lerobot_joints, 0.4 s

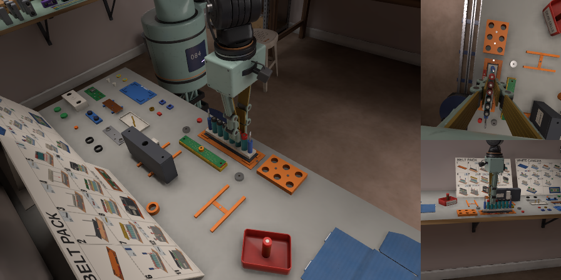R joints 28 41 108 0 32 -29, 685 -349 82, 0 0 -100, 1 -100 0, 17. Torso joints 144. Base. Camera 1051 -761 606, -54 46 -71, 71 70 -9
{"j1.pos": 28.1, "j2.pos": 40.5, "j3.pos": 107.6, "j4.pos": 0.2, "j5.pos": 31.9, "j6.pos": -28.7, "grip.pos": 9, "t1.pos": 143.7, "forward.pos": 0.0, "left.pos": 0.0, "turn_left.pos": 0.0}

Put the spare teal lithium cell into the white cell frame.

{"j1.pos": 28.1, "j2.pos": 40.8, "j3.pos": 107.7, "j4.pos": 0.2, "j5.pos": 31.6, "j6.pos": -28.7, "grip.pos": 17, "t1.pos": 143.7, "forward.pos": 0.1, "left.pos": 0.0, "turn_left.pos": 0.0}
